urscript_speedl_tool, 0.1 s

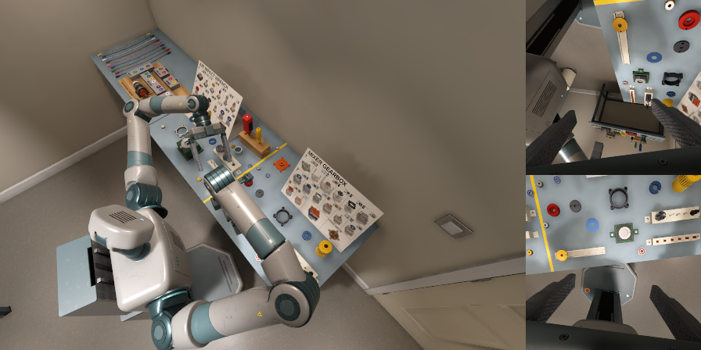R -121 828 303, 0 100 0, 42 0 -91, 128. L -213 876 550, 24 62 -75, 78 33 53, 128. Base. Camera 1173, -1 87 49, 100 1 0

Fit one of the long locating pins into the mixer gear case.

speedl(in_tool([0.000, 0.000, 0.000, 0.00, 0.00, 0.00]), a=5) # right
rq_move(0) # right
speedl(in_tool([0.115, 0.021, -0.010, -0.20, 0.75, 0.28]), a=5) # left
rq_move(0) # left
set_base([0.000, 0.000, 0.00])
